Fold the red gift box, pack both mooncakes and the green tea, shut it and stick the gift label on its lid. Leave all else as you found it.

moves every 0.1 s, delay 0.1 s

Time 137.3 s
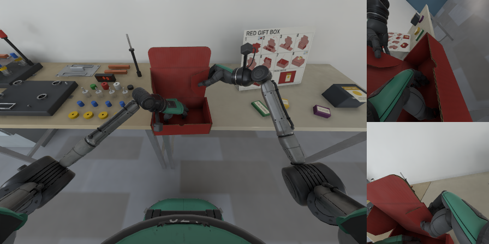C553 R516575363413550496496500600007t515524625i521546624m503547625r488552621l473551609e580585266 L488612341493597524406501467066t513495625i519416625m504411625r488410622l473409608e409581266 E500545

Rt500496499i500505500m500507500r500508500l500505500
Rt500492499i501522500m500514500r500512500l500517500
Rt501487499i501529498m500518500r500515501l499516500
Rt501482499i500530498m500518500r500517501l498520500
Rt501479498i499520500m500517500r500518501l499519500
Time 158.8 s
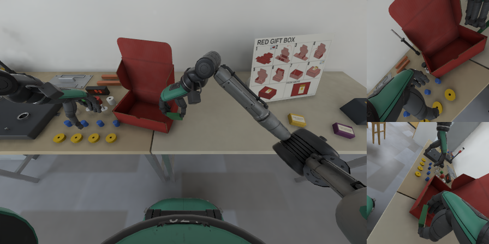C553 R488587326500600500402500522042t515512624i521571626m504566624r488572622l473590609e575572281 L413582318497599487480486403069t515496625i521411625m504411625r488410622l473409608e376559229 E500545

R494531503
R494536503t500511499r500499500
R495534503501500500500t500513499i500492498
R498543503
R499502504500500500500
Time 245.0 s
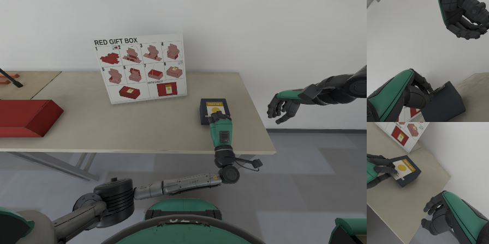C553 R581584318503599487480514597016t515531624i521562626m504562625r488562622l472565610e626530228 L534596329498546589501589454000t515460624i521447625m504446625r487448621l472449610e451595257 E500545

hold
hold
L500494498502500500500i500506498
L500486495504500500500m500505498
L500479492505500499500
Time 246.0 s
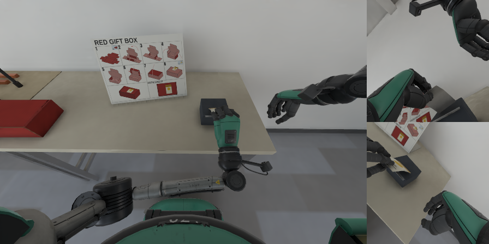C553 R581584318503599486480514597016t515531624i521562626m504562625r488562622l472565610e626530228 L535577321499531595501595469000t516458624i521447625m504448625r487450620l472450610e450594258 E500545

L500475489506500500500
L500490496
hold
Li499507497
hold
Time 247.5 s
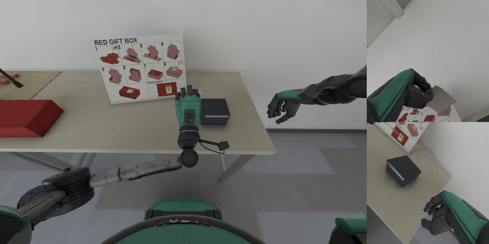C553 R581584318503599487480514597016t515531624i521562626m504562625r488562622l472565610e626530228 L501569338499526597501597474000t515458624i521447625m504448625r487450620l472450610e418588263 E500545

L457498524
L457498524
L460499522
L475499513
hold
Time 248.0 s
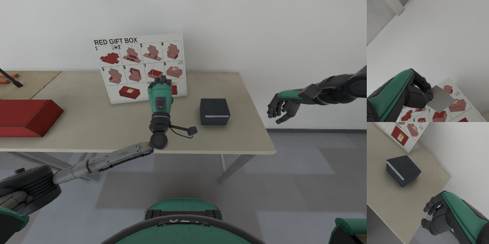C553 R581584318503599487480514597016t515531624i521562626m504562625r488562622l472565610e627530228 L481569349499526597500597474000t515458624i521447625m504448625r487450620l472450610e403580260 E500545

L500499500
L501500500
hold
hold
hold
B500504500
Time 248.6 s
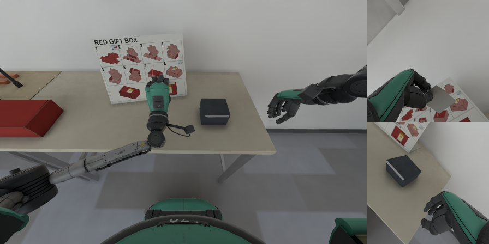C553 R581584318503599487480514597016t515531624i521562626m504562625r488562622l472565610e627530228 L481568349499526597500597474000t515458624i521447625m504448625r487450620l472450610e403580260 E500545

B499510500
B499517500
B498523500
B498528500
B497533500
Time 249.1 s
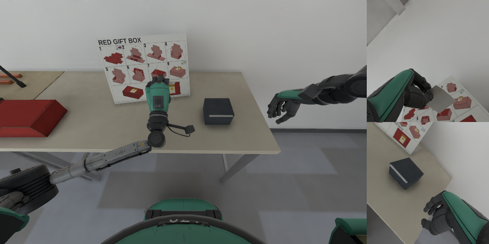C553 R581584318503599486480514597016t515531624i521562626m504562625r488562622l472565610e625530228 L481568349499526597500597474000t515458624i521447625m504448625r487450620l472450610e401580260 E500545

B497537500
B497542501
B497546501
B496551500
Lt501490496m500505497 B496555500
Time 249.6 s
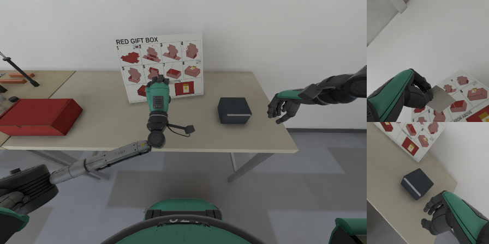C553 R581584318503599486480514597016t515531624i521562626m504562625r488562622l472565610e623530228 L481568349499526597500597474000t515458624i521447625m504448625r487450620l472450610e400580260 E500545

B496558500
B496560501
B495562501
B495565501
B495566500
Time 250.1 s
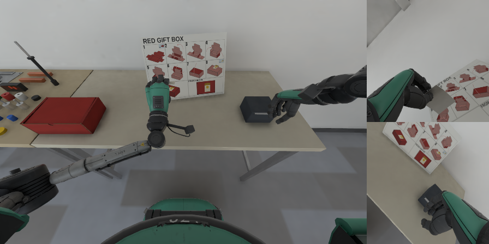C553 R581584318503599486480514597016t515531624i521562626m504562625r488562622l472565610e623530228 L481569349499526597500597474000t515459623i521447625m504448624r487450620l472450610e399580260 E500545

B495567500
B495567500
B495568500
B495567500
B495566501
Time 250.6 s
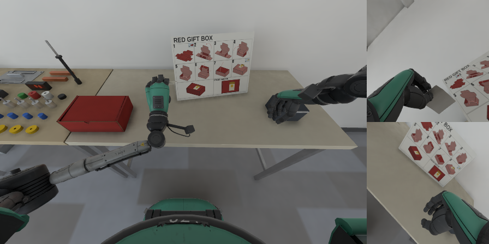C553 R581584318503599486480514597016t515531624i521562626m504562625r488562622l472565610e623530228 L481568349499526597500597474000t515459623i521447625m504448624r487450620l472450610e399580260 E500545

B495564501
B495563501
B496560500
B496557500
B496554500
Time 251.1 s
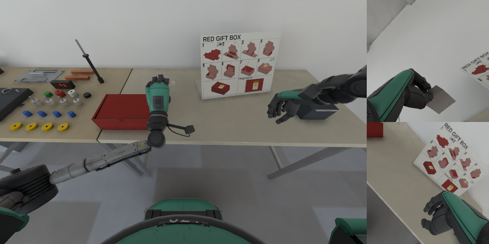C553 R581584318503599487480514597016t515531624i521562626m504562625r488562622l472565610e624530228 L481568349499526597500597474000t515459623i521447625m504448624r487450620l472450610e400580260 E500545

B496551501
B497546500
B497541500
B497537500
B497532501
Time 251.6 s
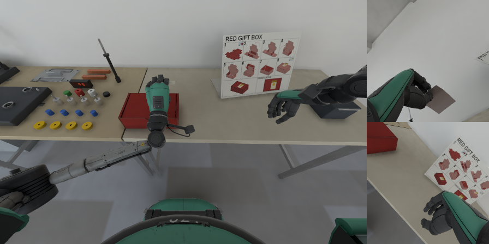C553 R581584318503599487480514597016t515531624i521562626m504562625r488562622l472565610e625530228 L481569349499526597500597474000t515459623i521447625m504448624r487450620l472450610e402580260 E500545

B498527500
B499521500
B499516500
B499510500
hold
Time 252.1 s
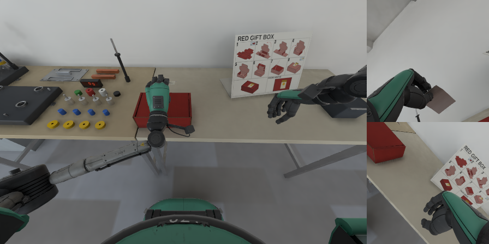C553 R581584318503599486480514597016t515531624i521562626m504562625r488562622l472565610e627530228 L481569349499526597500597474000t515459623i521447625m504448624r487450620l472450610e403580260 E500545

hold
hold
hold
hold
hold
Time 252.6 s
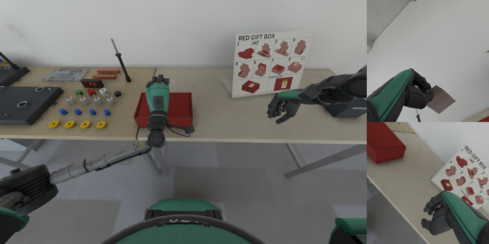C553 R581584318503599486480514597016t515531624i521562626m504562625r488562622l472565610e626530228 L481568349499526597500597474000t515459623i521447625m504448624r487450620l472450610e403580260 E500545

hold
hold
R481497509500498503500 L502504498500501500500
R462494519500495506500 L504508497500502500500t501491497i499508497m500504499
R452493524500494507500 L502507499
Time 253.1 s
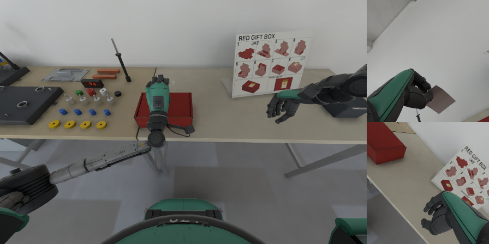C553 R576583321500599487477513597016t515531624i521562626m504562625r488562622l472565610e626529235 L481570348500526597500597474000t515459623i521447625m504448624r487450620l472450610e403581260 E500545

R452493524500495507500 L500503500
R453493523500495508500
R454493522501494508500
R453493522501494508500e486494537
R453493523501495508500e483492537
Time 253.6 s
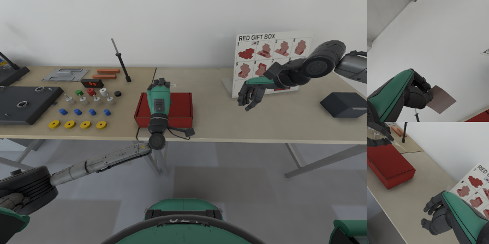C553 R551580333489598486466510593016t515531624i521562626m504562625r488562622l472565610e620526256 L482571348500526597500597474000t515459624i520448625m504449625r487450620l472450610e403581260 E500545

R453493523500495508500
R454494523500495507500 L500500500
R454494523501494507500
R453494523501494508500
R453493522501495508500
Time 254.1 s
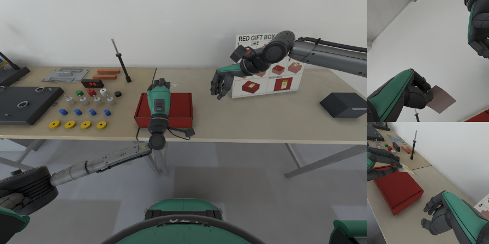C553 R526577345477596484456504589016t515531624i521562626m504562625r488562622l472565610e608526275 L482571348500526597500597474000t515459624i520448625m504449625r487450620l472450610e403581260 E500545

R456493521500495507500e473501527
R473496513500497505500
R490498505
hold
R502499499501500500500
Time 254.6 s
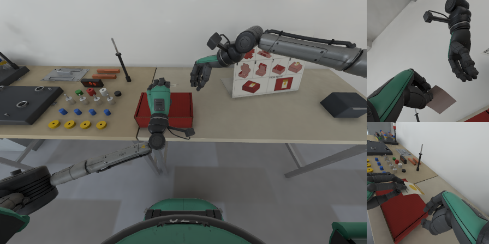C553 R511574352470594482451501587016t515531624i521562626m504562625r488562622l472565610e600526283 L482571348500526597500597474000t515459624i520448625m504449625r487450620l472450610e403581259 E500545

L500502500
L500512500
L500523498
L500523494
L500518491
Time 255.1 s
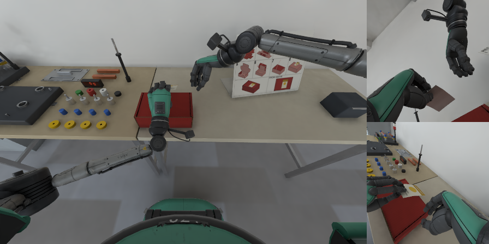C553 R511574352470594483450500587016t515531624i521562626m504562625r488562622l472565610e600526283 L482577347501526597500597474000t515459624i520448625m504449625r487450620l472450610e404583258 E500545

L500514489i500507497m501504497
R497501500 L500513487
R485505500 L500513486499500500500
R475508500 L499512487498500500500
R479506500 L499508492
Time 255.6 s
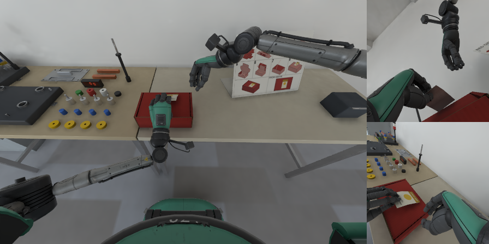C553 R507576352470594483450500587016t515531624i521562626m504562625r488562622l472565610e597526285 L482584341501526596500596474000t515459624i521448625m505448624r487450620l472450610e403584254 E500545

hold
hold
R501500499
R497500499
R478503500
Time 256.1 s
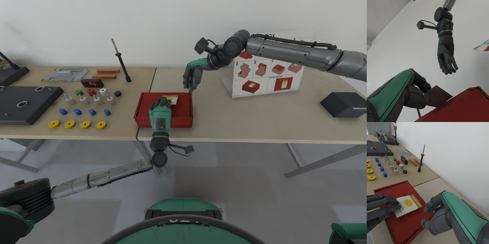C553 R504577352470594483450500587016t515531624i521562626m504562625r488562622l472565610e595527286 L482586340501527596500596473000t515459624i521448625m505448624r487450620l472450610e403584253 E500545

R459506501e471497518
R455509500
R462509501501501500500
R472512500
R480513500
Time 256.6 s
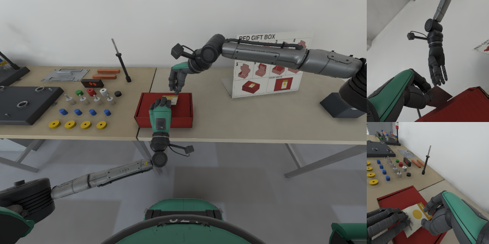C553 R487581352471594483450501587016t515531624i521562626m504562625r488562622l472565610e584527293 L482586340501527596500596473000t515459624i521448625m505448624r487450620l472450610e404584253 E500545

R489514499
R495514499
R499513498 L500503498499500500500
R500512497 L500506495497500500500
R500512497 L500508494497500500500e498500499
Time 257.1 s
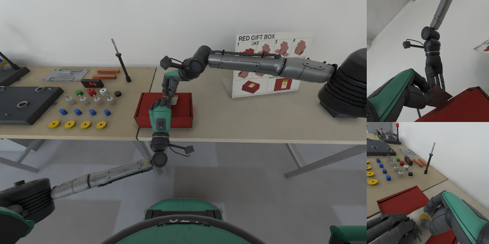C553 R481588352470594483451500587016t515531624i521562626m504562625r488562622l472565610e579531295 L482587339501528596500596472000t515459624i521448625m505448624r487450620l472450610e403585253 E500545

R500513497e500502500 L500509495497500500500e498500500
R500513497 L500509496497500500500
R500511498 L500508496497500500500
R501509498r500501500 L500505496498500500500
R501508498
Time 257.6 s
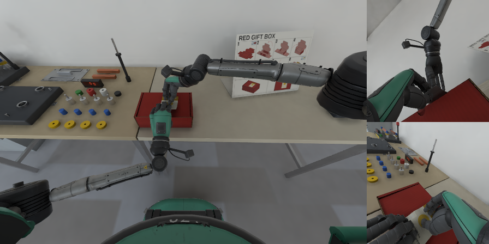C553 R481593351470594484451499587016t515531624i521562626m504562625r488561621l472565610e579531295 L482591337501534594500594466000t515459624i521448625m505448625r487450620l472450610e403585252 E500545

Rr499503501
Rr499503502
Rr499504502 Lt500493497i500505498m500504498
L500499501t500497499i500502499m500501499
Rt501500500r499505503 L500497502t500501500i500499500m500499500r500499500l500499500
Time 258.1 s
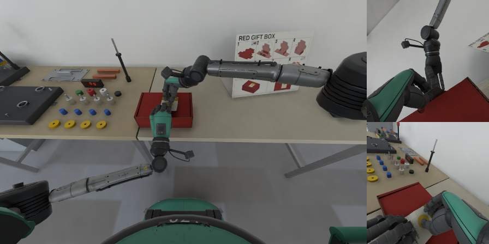C553 R481593351470594484451499587016t515531624i521562626m504562625r488561620l472565610e579531295 L482592337501534594499594466000t515459624i521448625m505448625r487450621l472450610e403585252 E500545

L500496502499500500500t500501500m500499500r500498500l500498500
L500495502498500500500t500502500i500498500m500498500r500497500l500497500
Rr498506503 L500495502498500500500t500502500i500497500m500497500r500497500l500497500
L500494502498500500500t500506500i500493500m500493500r500493500l500494500
Rr498507503 L499492503496500500500t500510500i500491501m500491501r500491500l499488500
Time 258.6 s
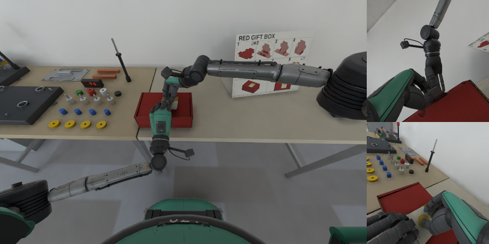C553 R481593351470594485451499587016t515532624i521562626m504562625r488561621l472565610e579531295 L482590337501536593500593464003t515463624i521445625m505444625r487446621l473446609e402584253 E500545

L499489503495500500500t500510500i500492501r500491501l500489500
Rt500499501 L500487501494500500500r500494501
Rr499508504 L500485499494500500500t499503499l500497500
L500484496494500500500t498498499
Rt499499500r499509504 L500482494494500500500t499494499
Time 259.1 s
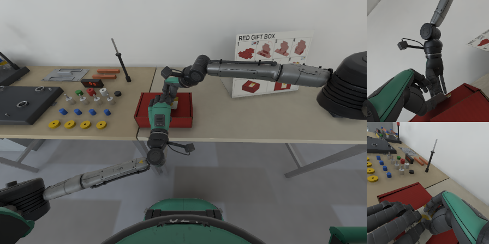C553 R481593351470594484451499587016t516531625i521562626m504562625r488561621l472565610e579531295 L481584338500545589499589455029t516480625i521436626m504436626r487436621l472434609e401583253 E500545

L500483494494500500500t499492499
Rt497498500r498511503 L501483495494500500500t499489498
L501481495494500500500t499488498e498495506
Rt498497501r498513503 L500480494494500499500t499488498
Rt500499500 L497483496495500500500
